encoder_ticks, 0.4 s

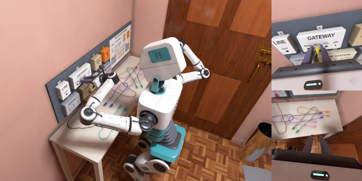R joints 97 133 -50 125 -71 99 12, 201 -530 230, 48 -13 -87, -26 -97 0, 31. L joints 104 28 -82 116 -140 95 84, 580 76 285, 92 2 -39, 3 -100 1, 31. Torso joints 247. Base. Camera -147 877 1117, 29 -70 -66, -90 -43 6
3150,3566,1483,3474,1238,3179,2180,31,3230,2361,1115,3367,455,3124,3009,31,247,0,0,2048

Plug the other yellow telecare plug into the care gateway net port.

3150,3566,1484,3474,1239,3179,2180,31,3233,2362,1120,3379,462,3136,3013,31,247,0,0,2048
